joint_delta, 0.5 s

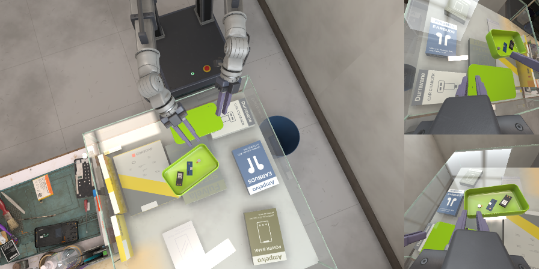R joints 13 90 90 34 -51 -31, 783 -235 71, 71 28 -65, 18 -96 -22, 22. L joints -19 78 94 13 -53 25, 712 -100 39, 51 -36 -78, 6 -89 45, 18. Torso joints 651. Camera 998 -280 1013, -23 8 -97, 36 93 0

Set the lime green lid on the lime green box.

R567495495488364626497 L500501501498493502500 T499
